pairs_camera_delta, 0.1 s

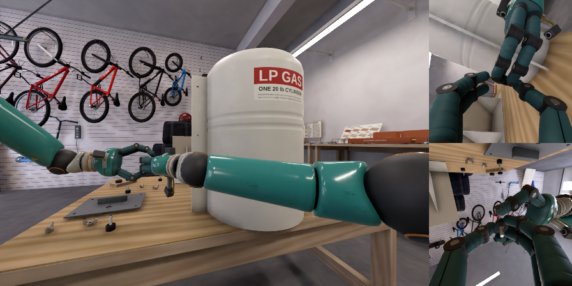R -202 61 465, -71 2 70, -70 1 -71, 10, tips 0 -15 145, 12 13 146, -12 12 146. L -217 62 477, 97 3 24, 6 93 -35, 36, tips 0 27 145, 12 -26 147, -12 -26 147. Base. Head 16 0. Camera 845, 0 -100 0

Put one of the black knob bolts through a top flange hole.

R: position x=+0 y=+0 z=+0 grip=-10 thumb thumb_x=+0 thumb_y=+26 thumb_z=-13 index index_x=+0 index_y=-24 index_z=-13 middle middle_x=+0 middle_y=-22 middle_z=-12 | L: position x=+0 y=+0 z=+0 grip=-2 thumb thumb_x=+0 thumb_y=-2 thumb_z=+0 index index_x=+0 index_y=+2 index_z=+0 middle middle_x=+0 middle_y=+2 middle_z=+0 | base forward=+0 left=+0 turn_left=+0.0
